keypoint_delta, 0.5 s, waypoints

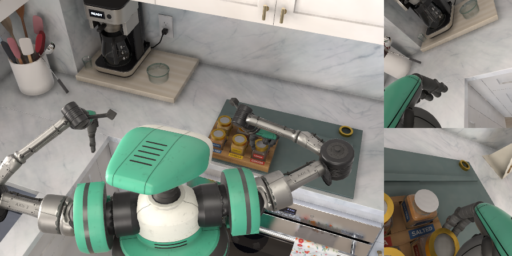R 236 1166 1091, -2 100 1, 93 1 35, 47, tips 15 16 124, 24 79 126, 6 78 125, -10 43 56, -22 41 51. L -349 1037 1018, 0 100 0, 11 0 -99, 96, tips 15 12 123, 21 -106 124, 4 -106 125, -13 -107 122, -28 -104 102. Base. Camera 1258, -1 70 71, 100 2 0

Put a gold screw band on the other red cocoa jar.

R498503503515500537490499454t503508499i499495499m500496499r500500500l500500500 L500500501 B500500501
